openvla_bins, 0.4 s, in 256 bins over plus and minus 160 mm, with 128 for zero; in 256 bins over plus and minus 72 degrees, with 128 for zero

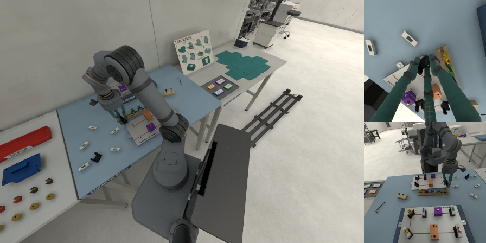R -368 -12 754, -2 57 82, -76 -54 36, 31. Base. Camera 664, 0 -58 -81

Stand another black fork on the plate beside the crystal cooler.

164 139 128 128 138 141 45 128 128 128
